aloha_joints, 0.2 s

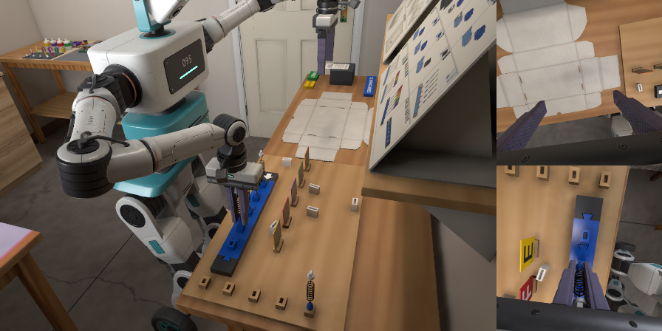R joints 91 58 -101 123 -96 81 -25, 375 -233 75, 0 -1 -100, -100 -1 0, 15. L joints 122 58 -106 90 -73 102 -149, 466 363 283, 0 0 -100, 0 -100 0, 128. Torso joints 360. Base. Camera 692 -838 700, -35 75 -56, 93 37 -8
[2.132, 1.018, -1.850, 1.562, -1.282, 1.777, -2.606, 1.00, 1.587, 1.004, -1.769, 2.141, -1.671, 1.415, -0.439, 0.11, 0.360, 0.000, 0.000, 0.000]

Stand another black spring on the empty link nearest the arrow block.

[2.133, 1.018, -1.850, 1.562, -1.281, 1.777, -2.606, 1.00, 1.584, 0.997, -1.768, 2.155, -1.670, 1.413, -0.417, 0.00, 0.360, 0.000, 0.000, 0.000]
